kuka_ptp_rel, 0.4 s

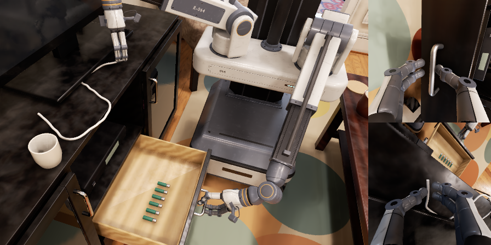R joints 55 111 54 19 -111 -85, 363 -489 448, 24 19 -95, 77 56 31, 8, tips 0 -12 143, 12 13 145, -12 13 145. L joints -9 56 175 65 -58 64, 570 -103 38, 12 -80 -59, -1 -60 80, 19, tips 0 18 145, 12 -17 147, -12 -17 147. Torso joints 222. Camera 1089 -86 960, -69 -16 -71, -28 96 6

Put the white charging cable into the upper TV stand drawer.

R: PTP_REL {A1 -0.02, A2 -1.05, A3 -3.4, A4 -0.13, A5 0.99, A6 -0.35}
R: GRIP(16.6)
R: SET_index({index_x 0.0, index_y 0.1, index_z -0.9})
R: SET_middle({middle_x 0.0, middle_y 0.1, middle_z -0.9})
L: GRIP(25.1)
